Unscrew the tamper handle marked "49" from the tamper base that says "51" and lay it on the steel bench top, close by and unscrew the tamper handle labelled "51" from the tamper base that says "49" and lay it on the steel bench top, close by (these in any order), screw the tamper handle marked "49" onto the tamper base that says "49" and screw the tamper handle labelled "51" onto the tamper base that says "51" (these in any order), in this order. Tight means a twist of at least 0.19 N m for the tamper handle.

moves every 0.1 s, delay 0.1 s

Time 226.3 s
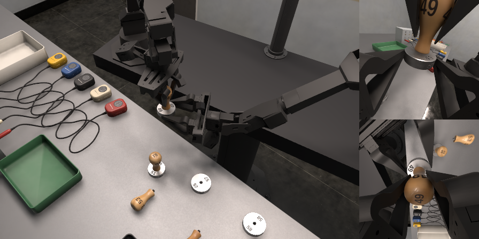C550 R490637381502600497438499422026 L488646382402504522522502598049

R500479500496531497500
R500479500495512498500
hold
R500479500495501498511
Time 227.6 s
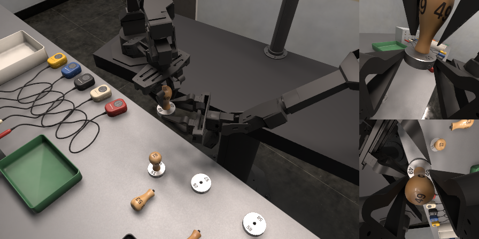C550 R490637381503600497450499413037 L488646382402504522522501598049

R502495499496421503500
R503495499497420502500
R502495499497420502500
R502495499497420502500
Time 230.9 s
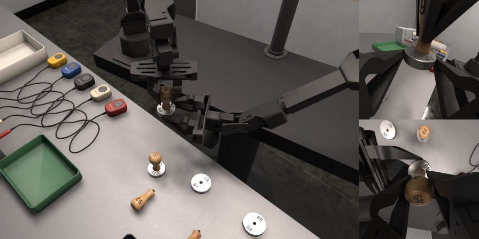C550 R490637380502600496400503509027 L488647382402504522522501598049

R500487501499577496500
R500487501499579496500
R501487501500580495500
R501487501500580495500
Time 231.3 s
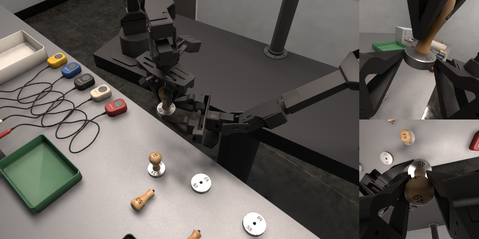C550 R490637380502600496441504580026 L488646382402504521522501598049

R501487501499580495500
R501488501499580495500
R501488500499579495500
R501488500499579495500
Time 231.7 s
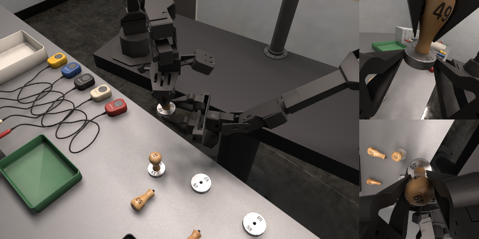C550 R490637380502600497526503597026 L488646382402504522522500598049

R501488500499580495500
R501488500499580495500
R501488501499580495500
R501488501499579495500
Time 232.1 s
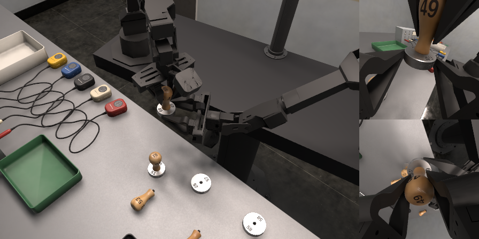C550 R490637380502600497586500550026 L488646382402504521521499598049

R501488501499579495500
R502488501499579495500
R502488500499579495500
R502487500499579495500
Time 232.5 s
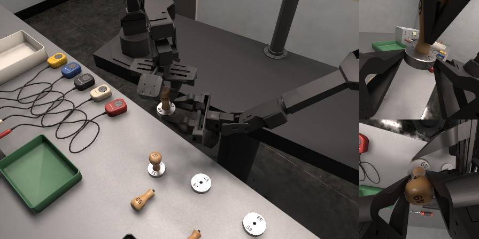C550 R490637380502600497593497465026 L488646382402504521521500598049

R502487500499579495500
R502487500499579495500
R502487500499579495500
R502487500498579495500
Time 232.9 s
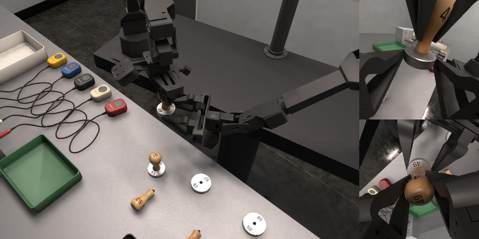C550 R490637380502600497531497405026 L488646382402504521521501598049

R502486499498579495500
R502486499498579495500
R501486499498575495500
R501486499497555496500
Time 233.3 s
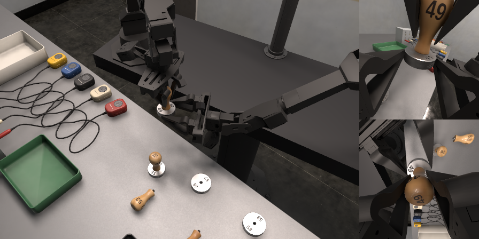C550 R490637380502600497437499422026 L488646382402504521522502598049

hold
R501486499496512498500
hold
R501486499496501499511
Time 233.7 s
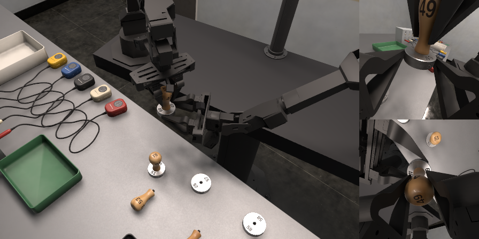C550 R490637380502600497413500450026 L488646382402504521522501598049

hold
hold
hold
R501486500496496499500
R500484501495476500500
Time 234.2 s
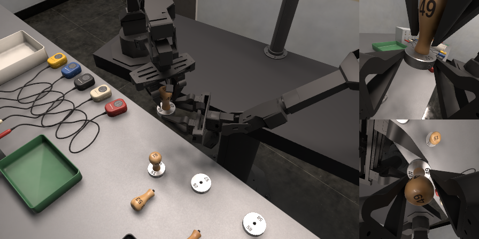C550 R490637380502600497413500450037 L488646382402504521522501598049

R499483502494451501500
R499482503494432502500
R499482503494423503500
R498480503493421503500
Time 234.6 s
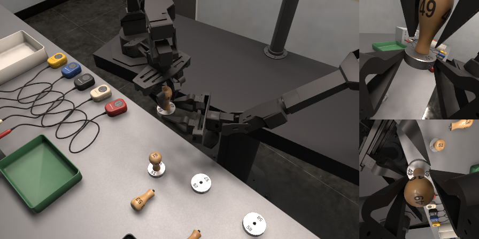C550 R490638380502600497440499420037 L488646382402504521522501598049

R498480503493421503500
R498480503493421502500
R498480502493421503500
R498480502493420503500
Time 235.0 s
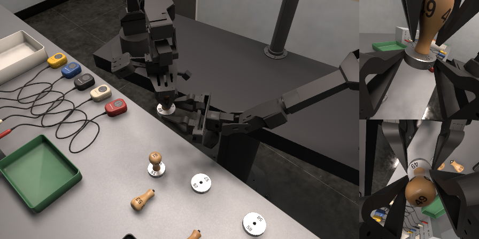C550 R490638381502600497536497407037 L488646382402504522522501598049

R498481501493420503500
R498480501493421503500
R498480501494421503500
R498480501494421503500
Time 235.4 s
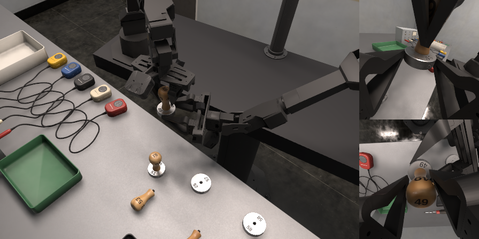C550 R490638381502600497595497470037 L488646382402504522522501598049

R499481501494421503500
R499480501493421503500
R499480501493421503500
R499480501493421503500
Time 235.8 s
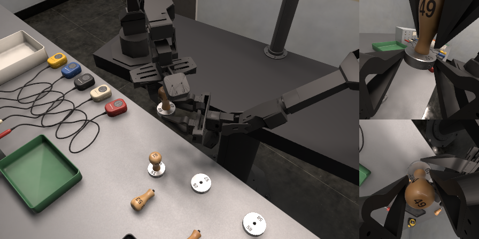C550 R489638381502600497584500555037 L488646382402504522522501598049

R499480501493421503500
R499480501493421503500
R500479501494421503500
R500479501494422503500
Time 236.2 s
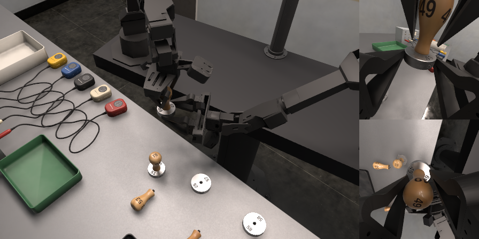C550 R489638381502600497521503598037 L488646382402504522522501598049

R500479501494421503500
R500479501494421502500
R500479501493421502500
R500479500493421502500
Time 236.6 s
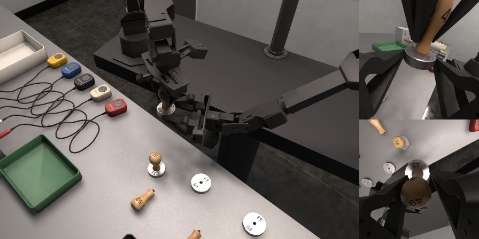C550 R489638381501600497429503570037 L488646382402504522522501598049

R500479500493426502500
R500479500494446501500
R499479500494470500500
hold
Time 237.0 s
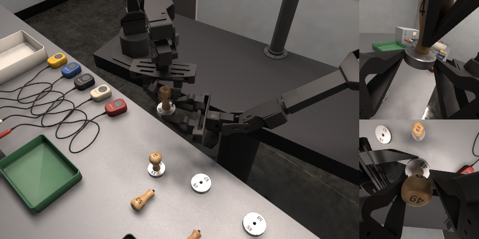C550 R489638381502600497400502503037 L488646382402504522522501598049

hold
R500479500495499498463
hold
hold
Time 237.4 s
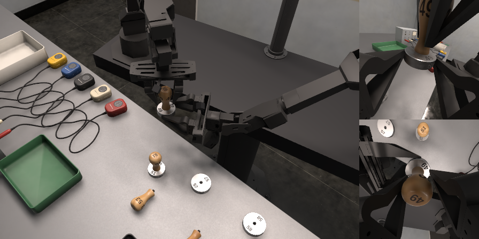C550 R489638381502600497400502497037 L488646382402504522522501598049

hold
R499480500495504499500
R500483500496525498500
R500486500498549497500
R500487500499568497500
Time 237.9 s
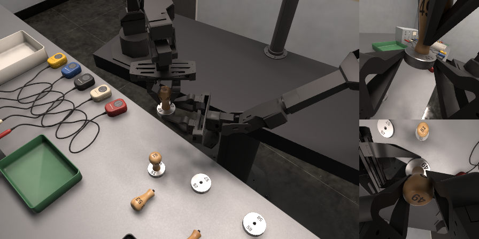C550 R490638381502600497400502509026 L488646382402504522522501598049

R499488500499577497500
R498488500499580497500
R498489499499580497500
R497489499499580497500
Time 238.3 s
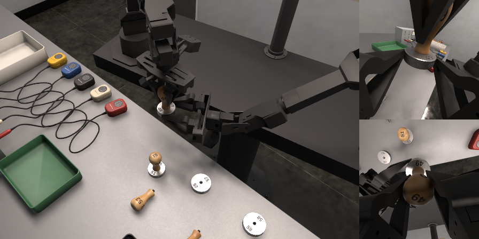C550 R490638381502600498432503573026 L488646383402504522522501598049

R497489499499580497500
R498489499499581497500
R498489499499581497500
R498489499499580497500
